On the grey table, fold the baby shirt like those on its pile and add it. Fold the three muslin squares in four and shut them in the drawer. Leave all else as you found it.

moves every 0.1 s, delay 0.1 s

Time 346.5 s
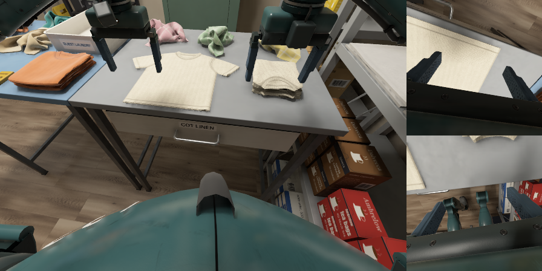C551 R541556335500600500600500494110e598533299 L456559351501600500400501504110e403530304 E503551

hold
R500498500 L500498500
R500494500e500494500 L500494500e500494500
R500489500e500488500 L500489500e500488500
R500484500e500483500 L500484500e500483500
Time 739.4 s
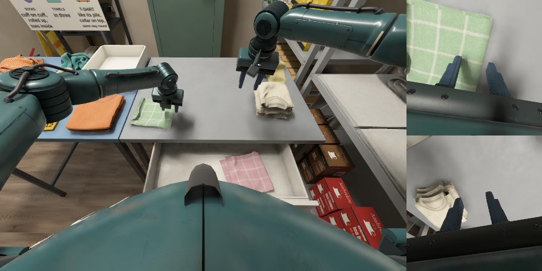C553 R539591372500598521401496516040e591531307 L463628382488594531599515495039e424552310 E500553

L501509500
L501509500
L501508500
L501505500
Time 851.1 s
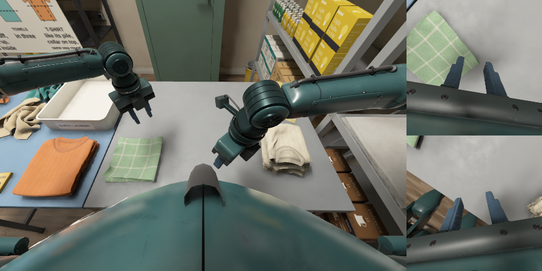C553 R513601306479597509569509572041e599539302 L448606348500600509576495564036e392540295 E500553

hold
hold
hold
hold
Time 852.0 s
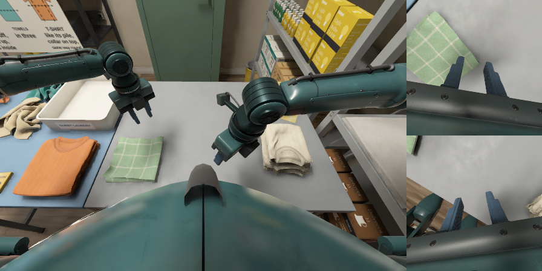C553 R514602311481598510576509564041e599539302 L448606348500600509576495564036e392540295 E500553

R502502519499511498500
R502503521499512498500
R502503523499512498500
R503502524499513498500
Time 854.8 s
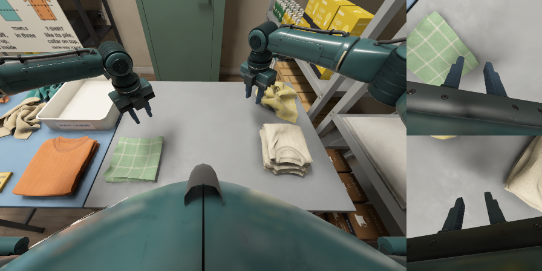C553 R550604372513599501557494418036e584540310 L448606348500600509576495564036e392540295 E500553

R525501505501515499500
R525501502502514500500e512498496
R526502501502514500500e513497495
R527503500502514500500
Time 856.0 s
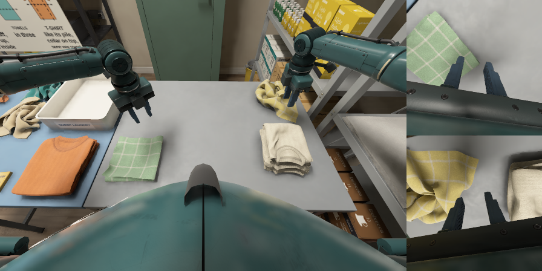C553 R586609372513599500498500400036e600542302 L448605348500600509576495564036e392540295 E500553

R521505498502509500500e508498495
R519505499501508500500
R517504499501508500500
R513504499501506500500
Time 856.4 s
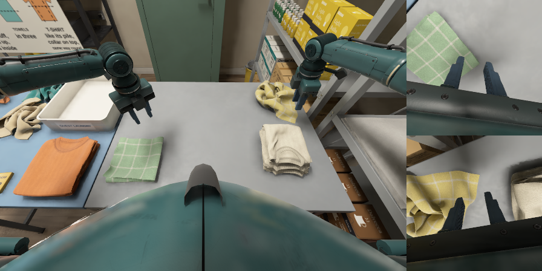C553 R593612371513599500487502401036e603543300 L448606348500600509576495564036e392540295 E500553

R507501500
R502500500500501499500
hold
R500499500500500500500
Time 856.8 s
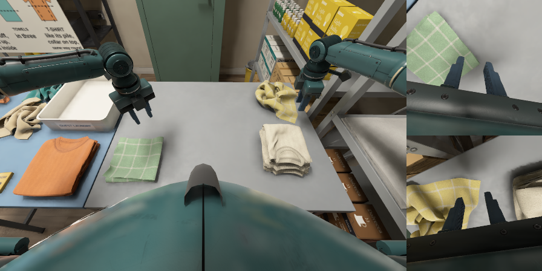C553 R595613371514599500484503401036e603543299 L448606348500600509576495564036e392540295 E500553

R500500500
R501505499500498501500
R501510498500496502500
R502513498501495502500
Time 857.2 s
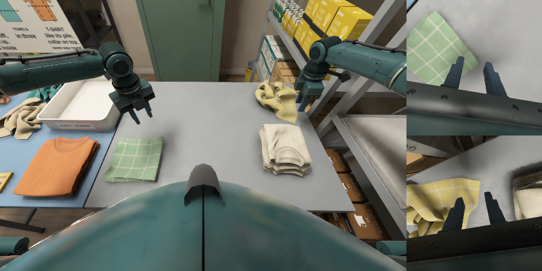C553 R595614371513599501487502401036e604544299 L448606348500600509576495564036e392540295 E500553

R502516498501494502500
R502518497501494503500
R502518497501493503500
R502517497501493503500
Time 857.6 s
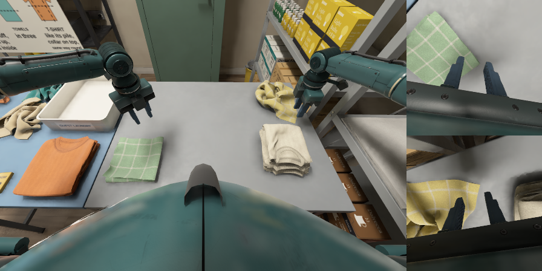C553 R596623370508600503497504400036e606548297 L448606348500600509576495564036e392540295 E500553

R502516497500494502500
R502514498500495502500
R501511498501496502500
R501506499501498501500
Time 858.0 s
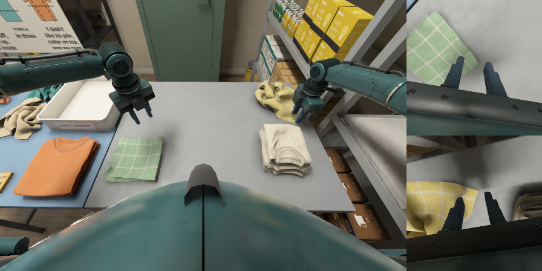C553 R597628369505600504504504400036e606551296 L448606348500600509576495564036e392540295 E500553

R501502500500499500500
hold
hold
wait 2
R499499500
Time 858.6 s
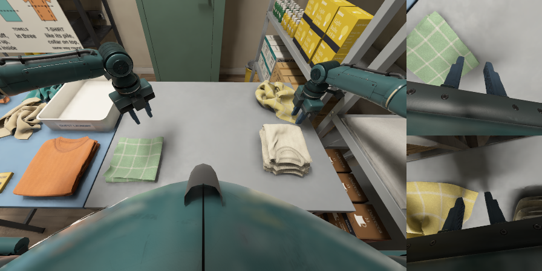C553 R597628369505600504505504400036e606551296 L448606348500600509576495564036e392540295 E500553

hold
hold
hold
R501502501
R501505501
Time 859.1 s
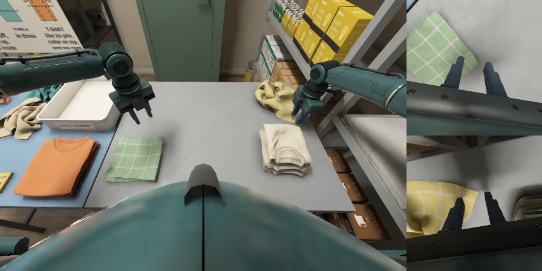C553 R597628369505600504504504400036e606551296 L448606348500600509576495564036e392540295 E500553

R500507501
R500508501
R500508501
R500508501
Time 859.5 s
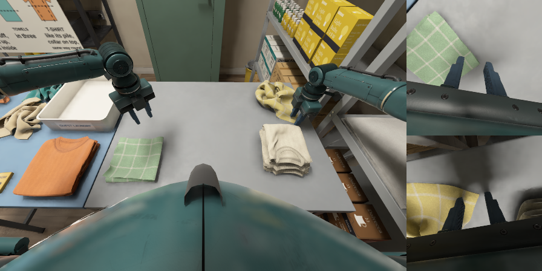C553 R597632369505600504504504400036e605553296 L448606348500600509576495564036e392540295 E500553

R500507501
R501506501
hold
hold
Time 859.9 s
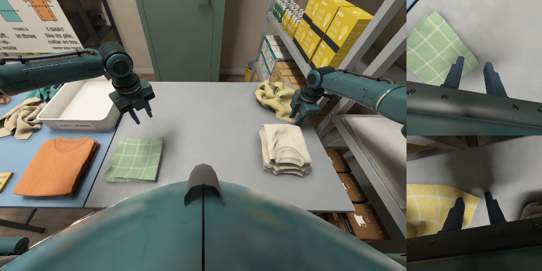C553 R597633370505600504505504400036e604554297 L448606348500600509576494564036e392540295 E500553

hold
R500502500500500500495
hold
hold
R501502500
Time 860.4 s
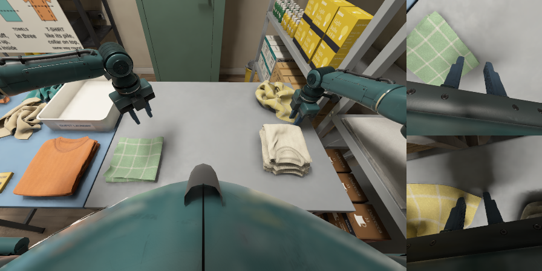C553 R597633370505600504505504400032e604554297 L448606348500600509576495564036e392540295 E500553

R501502500500500500495
hold
hold
hold
R501503500500500499495
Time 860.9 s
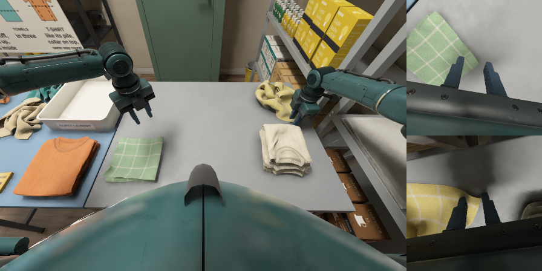C553 R597633370505600505505504400022e604554297 L448606348500600509576495564036e392540295 E500553

hold
hold
hold
R500503499500500500496
hold
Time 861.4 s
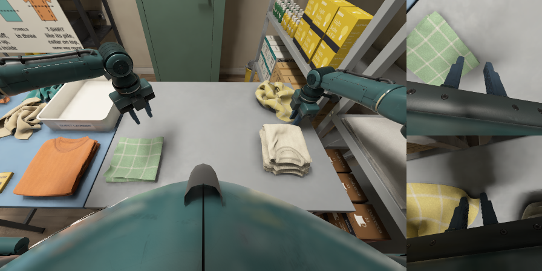C553 R597633370505600505505505400018e604554297 L448606348500600509576495564036e392540295 E500553

hold
R501503498499500500500
R501503499499500500495
hold
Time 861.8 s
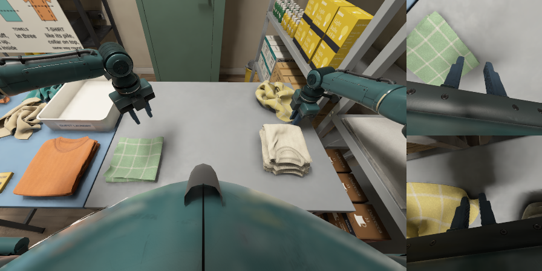C553 R597633370505600505505505400013e604554297 L448606348500600509576495564036e392540295 E500553

hold
hold
R500503499499500500496
hold
hold
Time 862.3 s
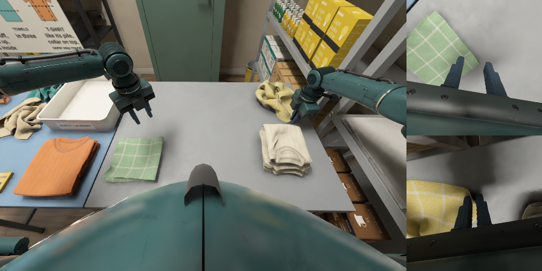C553 R597633370505600505505505400008e604554297 L448606348500600509576495564036e392540295 E500553

hold
R500503498500500500497
hold
R501503499499500499505
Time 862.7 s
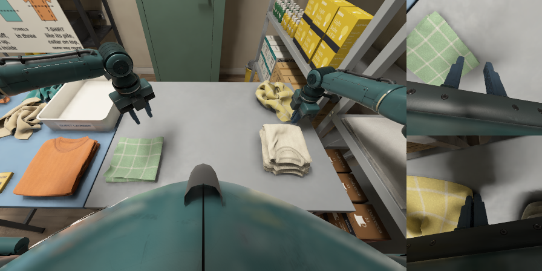C553 R597633370505600505505505400002e604554297 L448606348500600509576495564036e392540295 E500553

hold
R501503499499500500495
hold
hold
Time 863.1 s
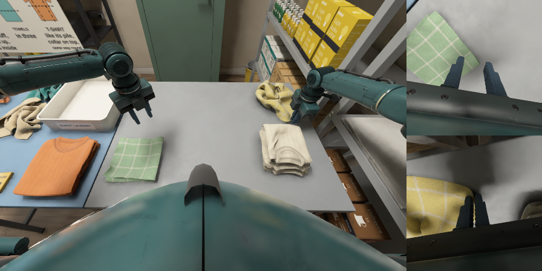C553 R597633370505600504505504400002e604554297 L448606348500600509576495564036e392540295 E500553

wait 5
R500499500
R499494501500500499500
R497488502e502490501
R496484502500499500500
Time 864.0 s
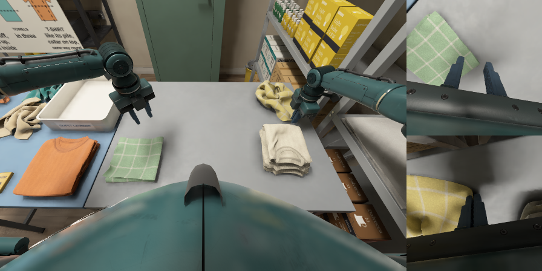C553 R597632370505600504505504400002e604552297 L448606348500600509576495564036e392540295 E500553

R496482502500498500500
R495482502
R495482503500499499500
R494482503500498499500
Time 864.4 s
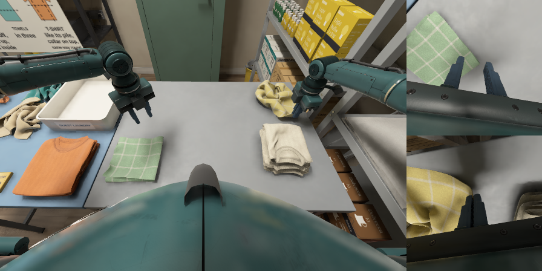C553 R595624371506600505507504400002e605548297 L448606348500600509576495564036e392540295 E500553

R493482503500497499500
R493483503500497499500
R491484503500496499500
R488486504501494499500
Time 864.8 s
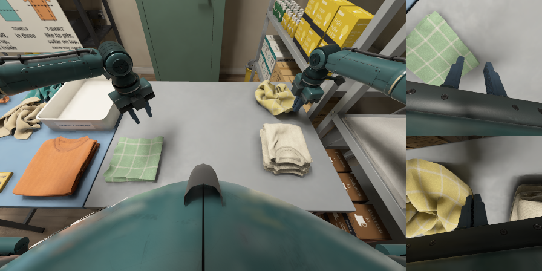C553 R592616372507600505511504401002e604545298 L448606348500600509576495564036e392540295 E500553

R485486505501492499500
R483486505501489499500
R481486505501487499500
R479486506501486499500
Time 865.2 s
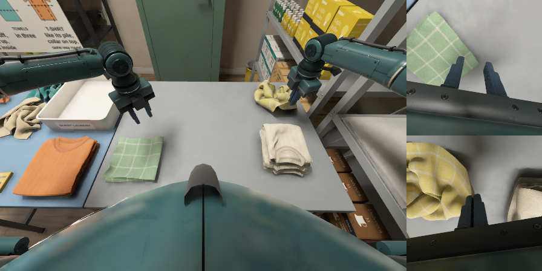C553 R585610374508599508525506403002e603543300 L448606348500600509576495564036e392540295 E500553

R478486506501484498500e492492506
R477487505501483498500e492490506
R476487505501482498500
R475486504501482498500
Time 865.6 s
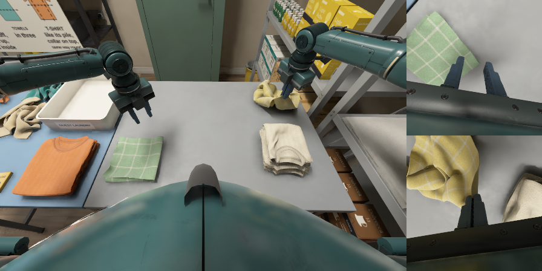C553 R574603377508599512550506414002e599539302 L448605348500600509576495564036e392540295 E500553

R477485503502482498500
R477485502502482498500
R478485502501482498500
R479485501501483498500
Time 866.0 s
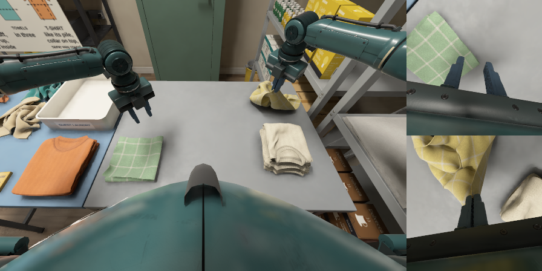C553 R565597378508598516569506428002e596536304 L448605348500600509576495564036e392540295 E500553

R480484499502483498500
R481483498502484497500
R481482498502484496500
R480482498502483496500e495489502
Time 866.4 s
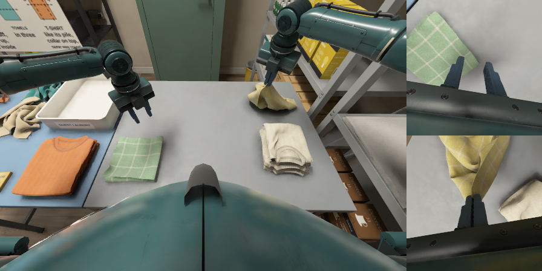C553 R556590378507598520585504447002e594533305 L448605348500600509576495564036e392540295 E500553

R481481498502482496500e496488501
R481481497502482496500e495487501
R481481497502482496500
R480480498503482496500
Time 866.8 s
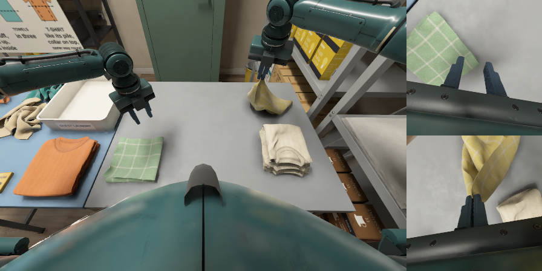C553 R548582377507596525596500472002e592528306 L448606348500600509576495564036e392540295 E500553

R480479498503482497500 L501498500499499499500
R481480498502482496500 L501498500499498498500
R482479498502482496500 L502498499498497496500
R482479497502482496500 L502497499497496495500
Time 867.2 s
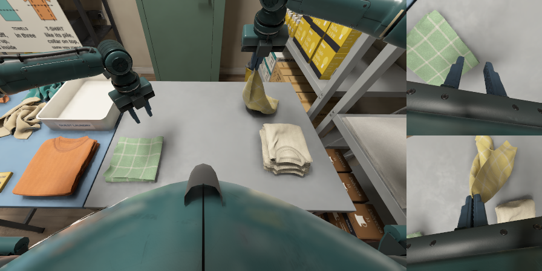C553 R540573376506595530600495498002e589524306 L449605348502600508575494566036e392540295 E500553

R483479497502482496500 L503496499496495495500
R484479498503482496500 L504496499496494494504
R485479498503482496500 L504495498495493493500
R486479498502483496500 L504494498495492492500
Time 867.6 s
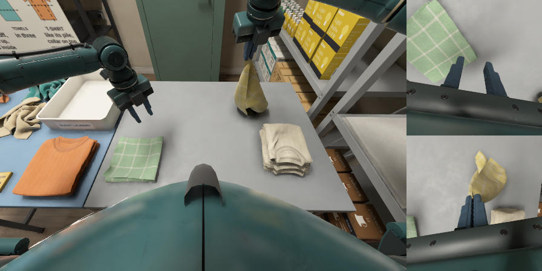C553 R532563375502593536595488528002e587521306 L450603347511599501568491573040e391541294 E500553

R486479497502484495500e492486500 L505493499494492491497
R487480497503484494500 L505494499494492490500
R488478496503484493500 L505494498494491490500
R489477494503484492500 L505493497493490490500
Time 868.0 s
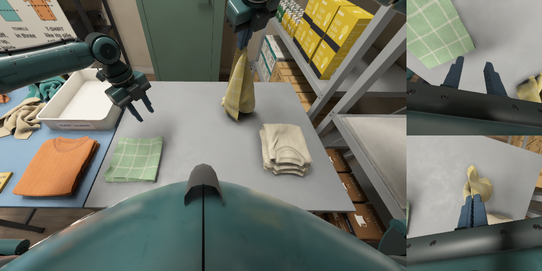C553 R527555373501592539586480546002e584516306 L452601347524597496558489581037e390542292 E500553

R489475493503484491500 L506492498493490489500
R489475491503484491500 L505492498493490489500
R489475490503484491500 L505492498493490489500
R490474489504483491500 L506492498493490489505
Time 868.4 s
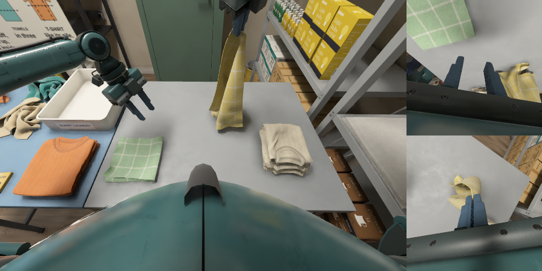C553 R522545370503590544569467564002e581510305 L454597346540591491544490589037e388544290 E500553

R491474488504483491500 L506493498493490489500
R491475488503484491500e496483493 L506493498493490489497
R491475487503484491500 L506492498493490489500
R491475487503485492500 L505493498493491490500
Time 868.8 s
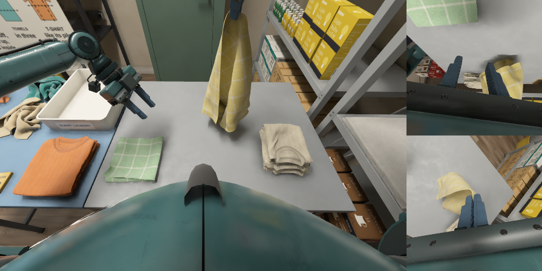C553 R518533365503587549546455576002e580503303 L457594345556582489528494596039e385547288 E500553

R492476487503485492500 L505493498493491490500
R493478488503486492500 L505494498494492491500e495501494
R493479488503487493500 L505494498495492491500
R493480489502488493500 L504494498495492492500
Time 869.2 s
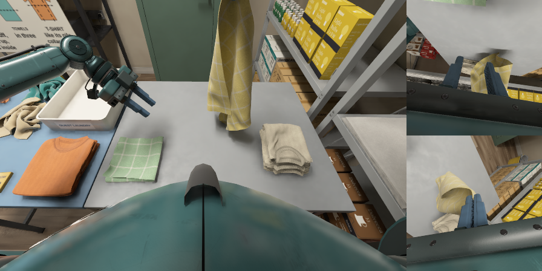C553 R514523359502584554523447582002e579498300 L459591344568572490515500599039e383548285 E500553

R494482490502488494500 L504495498495493493500
R495484491502490495500 L504495499496495493500
R496486493502491495500 L503496499496495494500
R496488494502493496500 L502497499497496496500
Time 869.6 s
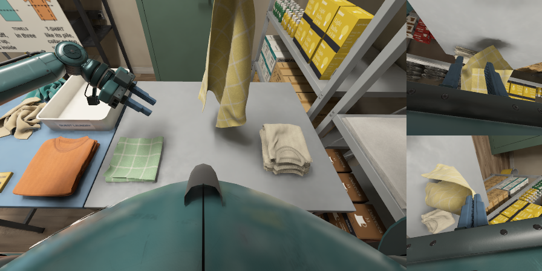C553 R512516355500583556505444582002e577495298 L461589344577564492506505600039e382549282 E500553

R498493497501496498500 L501498500498498497500
R499498499500498499500
L501500500500500500500
R500500500
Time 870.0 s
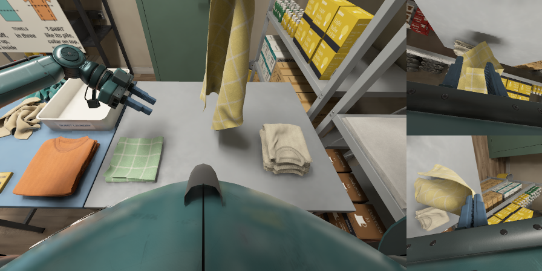C553 R511513354500582557499443582002e577495298 L461588343579561493503508600039e381550282 E500553

hold
hold
hold
hold
